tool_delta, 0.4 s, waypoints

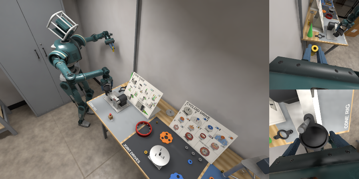R -239 935 1044, -1 100 0, -75 0 -66, 102. L -227 737 1550, 49 58 -65, -80 0 -60, 19. Base. Camera 1088, 3 67 74, 100 -5 0

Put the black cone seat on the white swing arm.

R500500480500500500500 L500500500500500500490 B500500500
